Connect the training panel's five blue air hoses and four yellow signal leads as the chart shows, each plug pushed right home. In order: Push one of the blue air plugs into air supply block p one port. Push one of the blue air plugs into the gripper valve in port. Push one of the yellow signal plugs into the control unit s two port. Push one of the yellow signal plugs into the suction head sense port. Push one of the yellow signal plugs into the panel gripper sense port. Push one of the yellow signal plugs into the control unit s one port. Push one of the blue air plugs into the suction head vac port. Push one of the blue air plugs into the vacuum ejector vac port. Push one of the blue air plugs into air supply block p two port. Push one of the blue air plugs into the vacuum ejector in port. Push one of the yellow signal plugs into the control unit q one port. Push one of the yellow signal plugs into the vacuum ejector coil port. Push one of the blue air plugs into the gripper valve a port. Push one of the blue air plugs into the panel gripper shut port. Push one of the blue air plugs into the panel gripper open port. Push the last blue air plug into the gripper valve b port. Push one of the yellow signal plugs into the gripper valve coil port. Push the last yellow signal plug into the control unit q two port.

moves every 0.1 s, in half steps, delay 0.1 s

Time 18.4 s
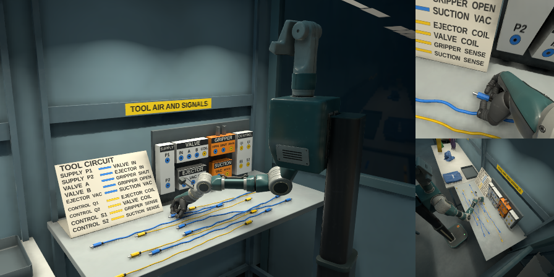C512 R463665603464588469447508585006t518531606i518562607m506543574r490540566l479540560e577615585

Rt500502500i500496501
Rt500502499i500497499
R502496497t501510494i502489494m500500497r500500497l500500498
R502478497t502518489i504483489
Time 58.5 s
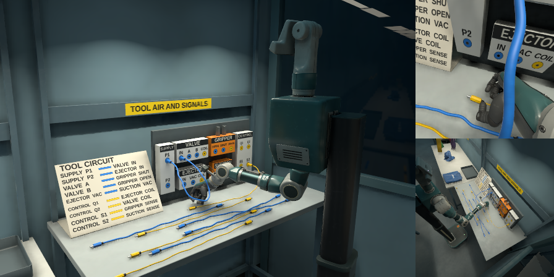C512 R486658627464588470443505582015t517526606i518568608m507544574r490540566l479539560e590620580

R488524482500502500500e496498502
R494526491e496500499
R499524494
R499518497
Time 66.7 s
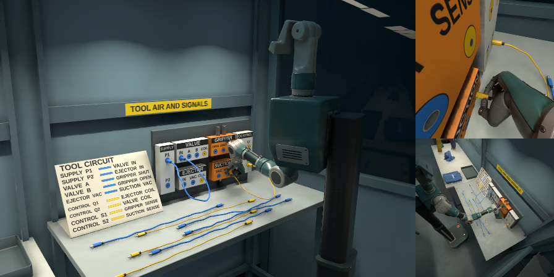C512 R531644689448582522577534554001t517535606i519558608m507545563r490544556l478541551e583612595

Rt501505497i501494497
R502496497t500499500i500500499
R503494495t500498500i500501500
R510480485t500498500i500501499e514502500
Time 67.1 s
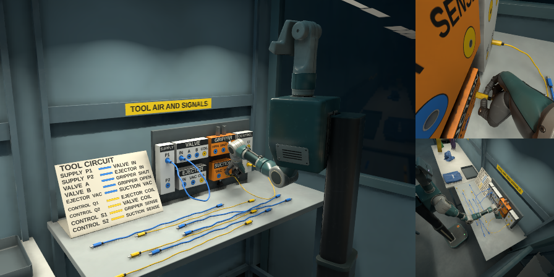C512 R531644689448582522577534554003t517534606i518558609m507545563r490544556l478541551e583612595

R517464468t500497500i500502499
R509450436502496501500t499495500i499506499m500499502r500499501l500499501
R493446409502492501500t500494500i499508500m500499505r500499502l500500503
R479444390503490499500t500496500m500500506r500498506l501499503
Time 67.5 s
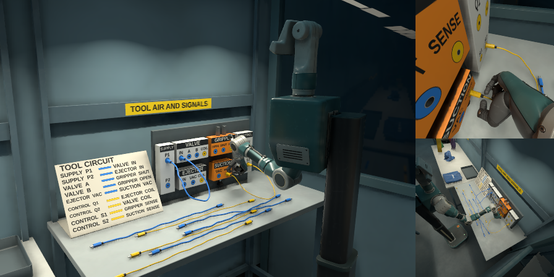C512 R533637682447582522576534555008t517530606i518562608m507545563r490543556l478541551e587614591

R470446382503488499500m500500506r500499504l501499506e519518464
R465448379503486499500m500500505r500498506e526512479
R464452378504484498500m500499505r500499505l500500503e514510476
R456458378504480498500r500499503l500500502e513506484
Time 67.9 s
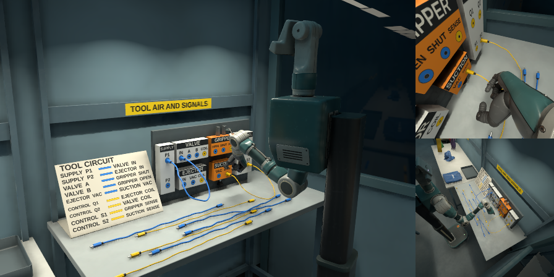C512 R528626658446582520572532562015t517526606i517568608m507544571r490541562l478540557e591619583

R449466375506474499500r500500502e510504492
R444474379508470498500e502506487
R435482380508464498500l501499501e490506479
R429492383508460498500e486504478
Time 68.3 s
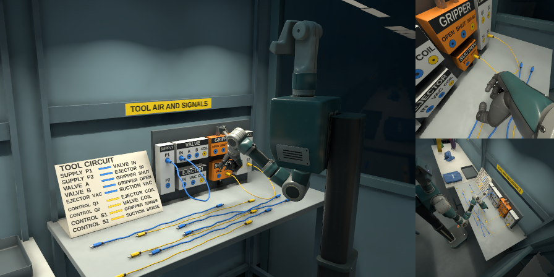C512 R517618632444582515560527575014t517526606i517568608m507543574r490540566l478540559e592620579

R425500385511458498500e484504480
R423502389511456498500e481502482
R421502390511454498500e476500486
R419504391513452499500e472500488
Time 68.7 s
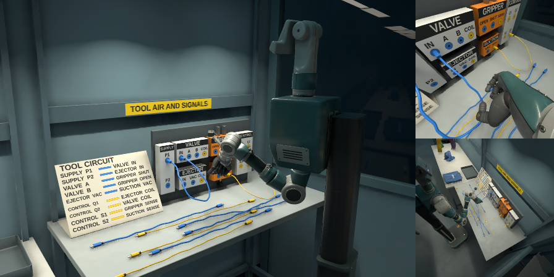C512 R502618607443582504535520592015t517526606i517568608m507543574r490540566l479539560e588621575

R418510393513452499500e469498492
R413522399513450499500e467494495
R408532408513448499500e466490508
R404548420514446497500e463480538
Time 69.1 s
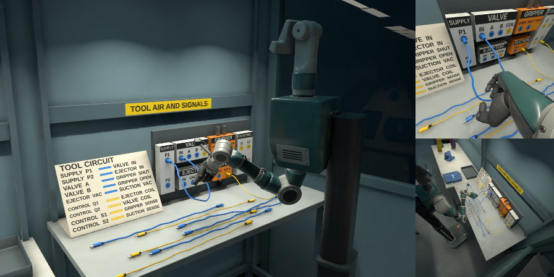C512 R484621584445583492501510599015t517526606i517568608m507543574r490540566l479539560e581620573

R402562435514444497500e460476543
R402572449514444497500e458478530
R404576456513448499500e454480515
R413574464510460499500e452480504
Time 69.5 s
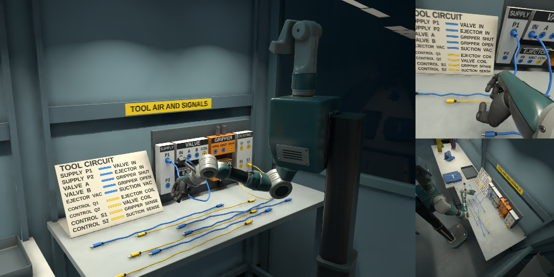C512 R463634569454586481462500592015t517526606i517568608m507543574r490540566l479539560e572616579

R424570474507470500500e451480494
R436566481504480501500e452482485
R444560487502488501500e454482482
R454550489502494501500e456478487
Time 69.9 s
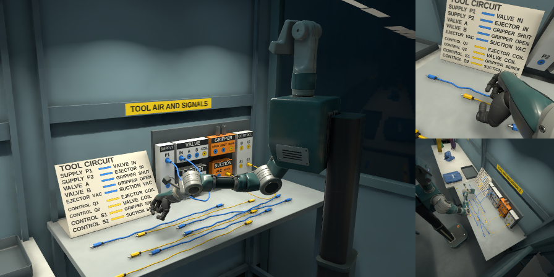C512 R446649563460588476441495580015t517526606i517568608m507543574r490540566l479539560e561612577

R466538494e459476497
R481522500e476484501
hold
hold
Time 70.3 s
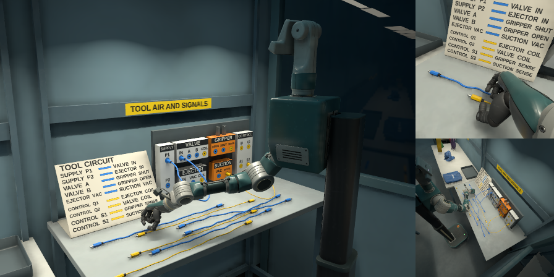C512 R439658562460588475439495579015t517526606i517568608m507543574r490540566l479539560e553608576

hold
hold
hold
R500500500
R502500501
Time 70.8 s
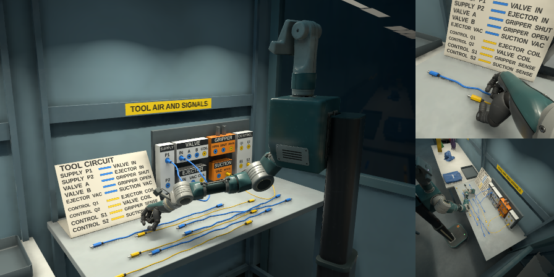C512 R439658562460588475439495579015t517526606i517568608m507543574r490540566l479539560e554608576

R500500500
hold
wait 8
R504498498
hold
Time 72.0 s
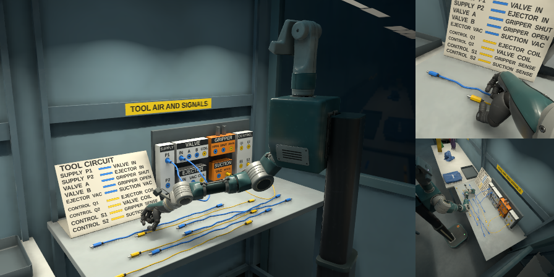C512 R439658562460588475439495579015t517526606i517568608m507543574r490540566l479539560e553608576

hold
hold
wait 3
R492508490500504500500e483492496
R486516481500506500500e471484490
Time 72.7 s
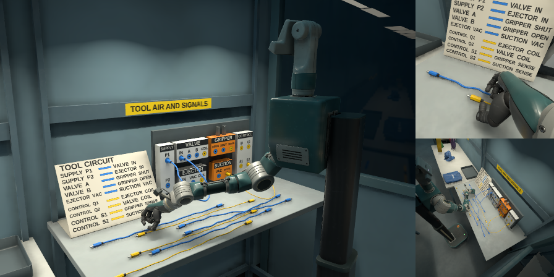C512 R439658562460588475439495579015t517526606i517568608m507543574r490540566l479539560e554608576

R486520481e472484488
R492520487500504500500e479488488
R497522493e486492493
R499518497e488492497
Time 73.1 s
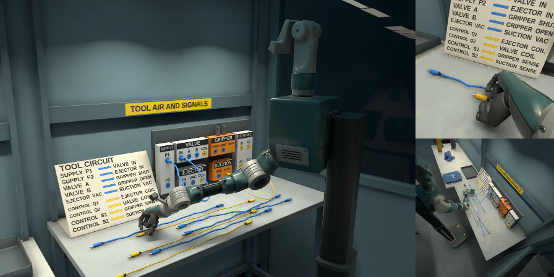C512 R436662559459588476442495581015t517526606i517568608m507543574r490540566l479539560e549605574

R500516500e490492501
R501514498e491492503
hold
hold
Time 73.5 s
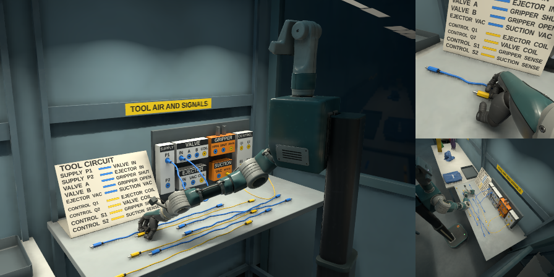C512 R436666559459588476442495581014t517526606i517568608m507543574r490540566l479539560e547604574

hold
Rt500504501i500495500
R502502501e496494507
R502500501i501495500e493490510
R503500499t500502500i501494500e494492508
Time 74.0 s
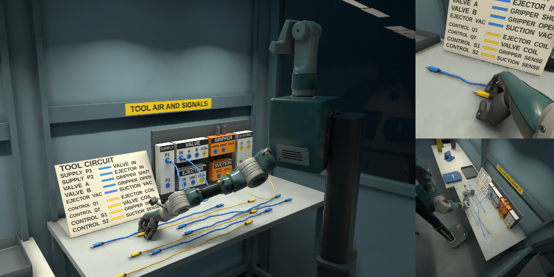C512 R436666559459588476442495581010t518529606i517565608m507543574r490540566l479539560e546603575

Ri501494500e497494505
Rt499502500i500494500
Rt499503500i500494499
Rt500503500i501494499
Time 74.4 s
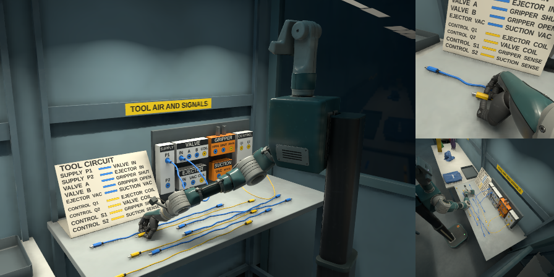C512 R436666559459588477442495582005t518532606i518560609m507543574r490540566l479539560e546602576

Rt500499500i500498499
Rt501508496i502490494m500500498r500500498l500500498
R501500496t502516491i504483489m500500497r500500497
R502494497t503520488i505480486m500500497r500500497l501500497e494492508
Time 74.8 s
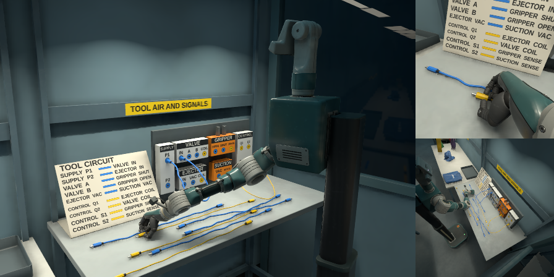C512 R436666559459588477442495581003t517533606i518558608m507543574r490540566l479539559e546602576

R504472498m500500497r500500497e491482528
R509450501499504502500m500500497r500500497l501501497e493474546
R538432508493518503500m500500497r500500497e520488557
R571426516487534506500m500500497r500500497l500500498e550512555
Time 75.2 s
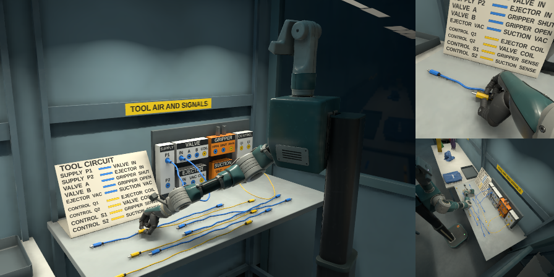C512 R437660559458588477443495582001t518534606i518557608m507544569r490540562l479539556e545599582

R601428521482544512500m500500497r500500497l500500498e575530550
R615432526479550517500e589538540
R619436526477552523500m500500497r500501498l500501498e601544521
R618438528478552529500e605546505
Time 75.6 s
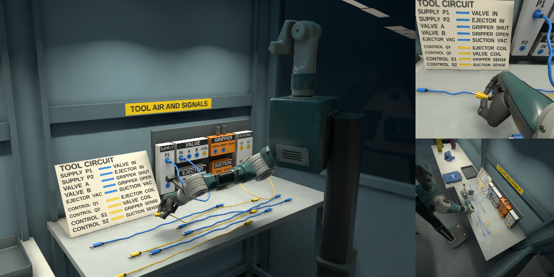C512 R455645564445581481470502595001t518534606i518557608m507544566r491540558l479540553e560604593

R618438528482552531500e599540499
R618440528485552531500m500501499r499501499l500501499e590532495
R614442535488552528500e593536473
R610446544491552525500e604546437
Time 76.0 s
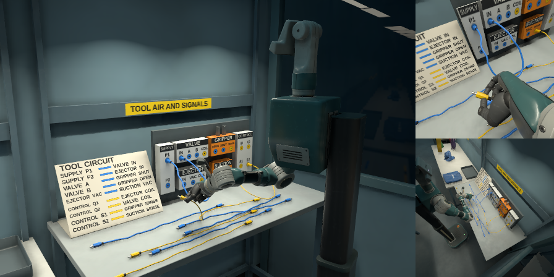C512 R480631571424565495505514599001t518534606i518557608m507544563r490541557l479541552e581612594

R607454559491552521500r500502499e606546412
R601464572493552514500e597536404
R592474590494550508500e580526402
R582478600492544504500e556518401
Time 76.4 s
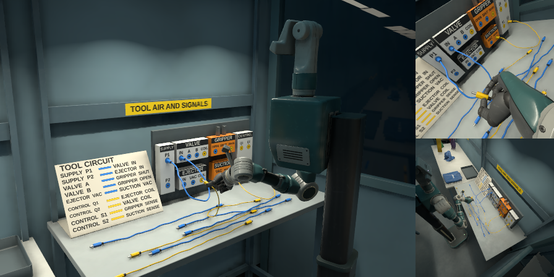C512 R502620584418554519537524590001t518534606i518557608m507545563r490543556l478541551e602621578

R576484610489538498500e530510436
R570486616487530491500e511500491
R558486622484522487500e497494537
R548486627483514486500e487490559
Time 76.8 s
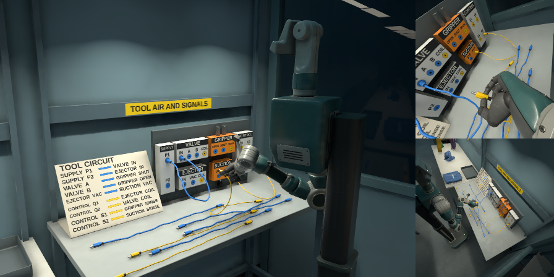C512 R519616607426557536559530575001t518534606i518557608m507545563r490543556l478541551e610623566

R539486629481508485500e480486571
R536486627479506484500e477480578
R536486627481504482500e475472582
R536484627481504482500e476466583
